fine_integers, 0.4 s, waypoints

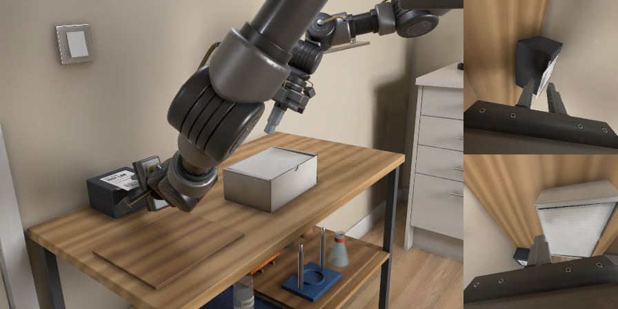R 605 -9 945, 21 43 -88, -93 -20 -31, 0. L 652 361 878, 94 -9 -33, 33 6 94, 26. Base. Camera -248 773 1265, 75 -58 -32, -62 -79 -4
60473,-889,94470,-21131,16077,1309,0,65230,36118,87772,14283,14229,9125,2611,0,0,0

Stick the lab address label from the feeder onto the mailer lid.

60489,-892,94458,-21132,16078,1311,0,65231,36085,87769,14286,14230,9120,11,-5,0,-4
